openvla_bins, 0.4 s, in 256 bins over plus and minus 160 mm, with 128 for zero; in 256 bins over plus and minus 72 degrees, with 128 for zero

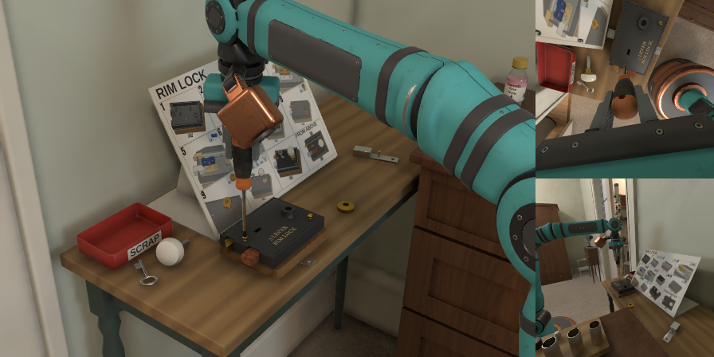R -40 -44 1080, -1 87 50, 99 6 -9, 31. Base. Camera 725, 1 -87 -50

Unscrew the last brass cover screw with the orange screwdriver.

133 107 122 129 137 133 53 128 128 128
